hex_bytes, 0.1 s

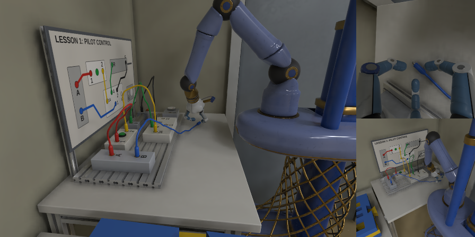R 111 345 1004, 27 83 48, -39 55 -73, 41, tips 0 -29 133, 25 14 133, -24 14 132. Base. Camera 378, 0 32 95, 100 1 0

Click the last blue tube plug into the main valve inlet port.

7FF806822800800800B57800800800800800800800800800800800800
